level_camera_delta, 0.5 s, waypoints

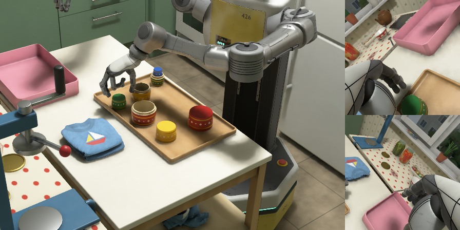R -307 812 1856, 0 100 0, -54 0 -84, 104, tips 9 -10 133, 25 112 135, 7 113 135, -11 113 131. L -149 1056 1680, 1 100 1, 96 -1 29, 65, tips 12 -10 134, 26 -92 135, 7 -92 135, -11 -44 71. Camera 1127, 2 57 82, 100 -3 0

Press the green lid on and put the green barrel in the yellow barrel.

R500500500500500500500 L499506499500500501495t501496500i500504500m500503500r500500500
